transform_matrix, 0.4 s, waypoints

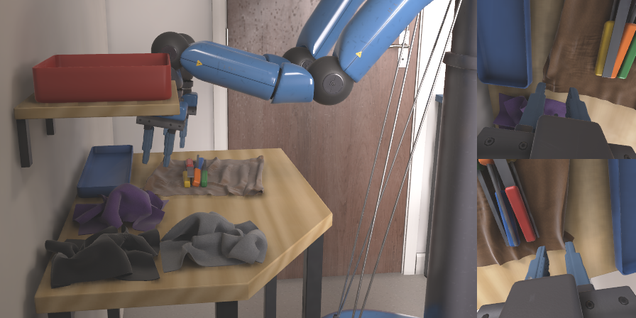R 605 -77 55, 10 1 -100, 99 -8 10, 26. L 648 147 75, 16 -7 -98, -98 13 -17, 32. Base. Camera 638 1354 402, -13 -96 -27, -99 13 0
right matrix: 0.082 0.992 0.098 0.605 0.996 -0.083 0.013 -0.077 0.021 0.097 -0.995 0.055; gripper: 0.026
left matrix: -0.135 -0.978 0.160 0.648 -0.990 0.125 -0.069 0.147 0.048 -0.167 -0.985 0.075; gripper: 0.032
base: 0.000 0.000 0.000

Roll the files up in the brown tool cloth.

right matrix: 0.074 0.997 0.038 0.599 0.997 -0.074 0.000 -0.079 0.003 0.038 -0.999 0.031; gripper: 0.012
left matrix: -0.131 -0.979 0.155 0.649 -0.990 0.121 -0.068 0.148 0.048 -0.163 -0.985 0.073
